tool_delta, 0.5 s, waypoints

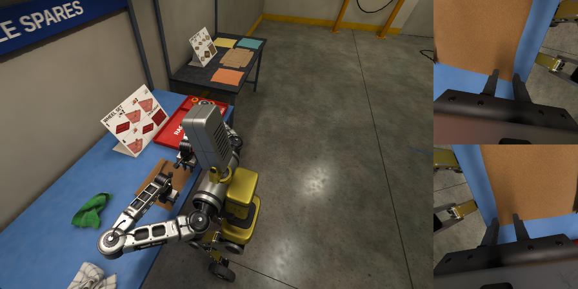R -167 965 684, -5 100 2, -93 -5 36, 31. L -247 965 479, -4 100 2, 93 5 -36, 31. Base. Camera 1005, 0 74 68, 100 0 0

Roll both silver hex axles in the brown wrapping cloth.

R501489522506500500500 L499511523495500500500
